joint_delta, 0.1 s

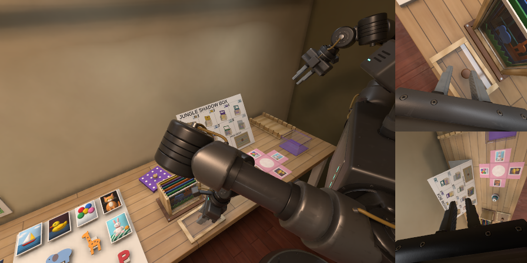R joints 14 122 45 141 -72 35 95, 341 -360 412, 57 8 -82, -79 33 -52, 18. L joints 112 15 -131 134 -71 -27 49, 470 231 60, 44 19 -88, 40 -92 0, 34. Torso joints 661. Base. Camera 202 577 721, 50 -67 -55, -82 -57 -5

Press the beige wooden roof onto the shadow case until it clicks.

R499504502500503501504500 L468469492466506485508500 B500500500
